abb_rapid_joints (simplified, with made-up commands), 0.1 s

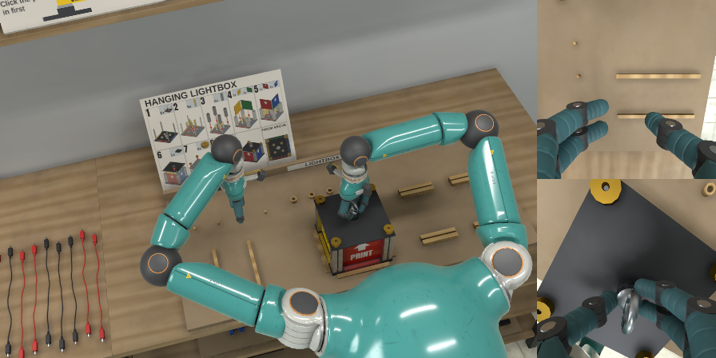R joints 137 44 -76 107 -67 90 -33, 396 16 172, 1 0 -100, 60 -80 1, 15, tips 0 -16 146, 12 16 146, -12 17 147. L joints 110 89 -53 108 -71 108 -132, 457 304 204, 0 0 -100, -100 5 0, 34, tips 0 26 146, 12 -25 147, -12 -25 146. Torso joints 361. Base. Camera -558 350 1549, 63 -8 -77, -22 -97 -8
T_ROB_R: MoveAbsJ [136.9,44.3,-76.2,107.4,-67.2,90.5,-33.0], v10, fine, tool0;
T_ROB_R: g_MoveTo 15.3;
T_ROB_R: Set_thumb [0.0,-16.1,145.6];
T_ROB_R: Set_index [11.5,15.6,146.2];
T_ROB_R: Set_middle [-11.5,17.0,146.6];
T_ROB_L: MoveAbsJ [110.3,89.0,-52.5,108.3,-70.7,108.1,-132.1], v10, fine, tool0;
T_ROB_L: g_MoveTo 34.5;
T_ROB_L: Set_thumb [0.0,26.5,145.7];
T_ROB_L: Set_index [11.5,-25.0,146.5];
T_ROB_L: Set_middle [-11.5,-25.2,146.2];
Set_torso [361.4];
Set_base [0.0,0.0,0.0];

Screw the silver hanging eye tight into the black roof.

T_ROB_R: MoveAbsJ [139.4,44.7,-79.3,107.0,-65.6,88.4,-5.2], v150, fine, tool0;
T_ROB_R: g_MoveTo 0.0;
T_ROB_R: Set_thumb [0.0,-12.8,144.5];
T_ROB_R: Set_index [11.5,13.8,145.5];
T_ROB_R: Set_middle [-11.5,15.6,146.3];
T_ROB_L: g_MoveTo 34.3;
T_ROB_L: Set_thumb [0.0,26.4,145.8];
T_ROB_L: Set_index [11.5,-25.1,146.5];
T_ROB_L: Set_middle [-11.5,-25.0,146.2];
Set_base [0.0,-0.1,0.0];
